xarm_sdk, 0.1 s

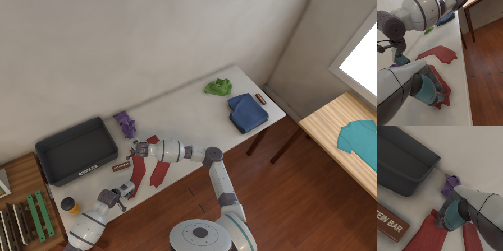R 908 -26 24, 3 -1 -100, 100 -9 3, 0, tips 19 47 154, 26 62 154, 6 61 155. L 654 138 25, 2 -2 -100, -46 89 -3, 0, tips 20 -47 154, 28 -64 155, 6 -61 154. Base. Camera 142 183 1546, 41 -36 -84, -55 -83 8
right.set_servo_cartesian([908.4, -26.3, 24.5, 178.1, 0.2, 84.8])
right.set_gripper_position(0)
right.move_thumb(19.0, 46.7, 153.9)
right.move_index(25.8, 62.0, 154.3)
right.move_middle(6.2, 61.3, 154.8)
left.set_servo_cartesian([654.2, 138.0, 25.1, -178.5, 0.2, -152.4])
left.set_gripper_position(0)
left.move_thumb(20.1, -46.6, 154.1)
left.move_index(27.8, -64.1, 155.2)
left.move_middle(6.0, -60.8, 153.8)
base.move(0.0, 0.0, 0.0)

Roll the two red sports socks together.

right.set_servo_cartesian([908.9, -30.3, 45.5, 178.1, 0.2, 84.8])
right.set_gripper_position(4)
right.move_thumb(24.1, 76.1, 142.3)
right.move_index(28.9, 43.8, 147.2)
right.move_middle(6.8, 52.5, 150.2)
left.set_servo_cartesian([654.6, 134.9, 47.1, -178.4, 0.2, -152.4])
left.move_thumb(24.8, -77.0, 142.4)
left.move_index(28.7, -42.9, 146.5)
left.move_middle(6.7, -53.7, 150.0)
base.move(0.1, 0.0, 0.0)
